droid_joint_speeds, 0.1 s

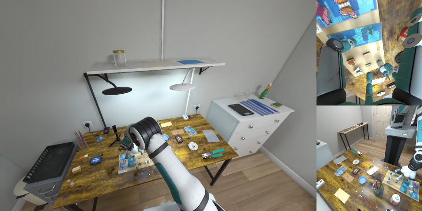R joints -33 52 93 -29 33 124, 591 267 77, 21 -17 -96, 36 -90 24, 94, tips 0 -60 147, 113 -37 129, 30 42 147, -31 43 147, -113 -36 129. Torso joints 727. Base. Camera 30 173 943, 82 -15 -56, -18 -98 0

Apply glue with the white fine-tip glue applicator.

[-0.04, -0.03, 0.16, -0.59, -0.04, 0.17, 0.53, 0.000, 0.026, 0.000, 0.000, 0.000, 0.000, -0.016, -0.027, 0.000, 0.021, -0.032, 0.000, 0.000, 0.000, 0.000, 0.000, 0.000, 0.000, 0.00]
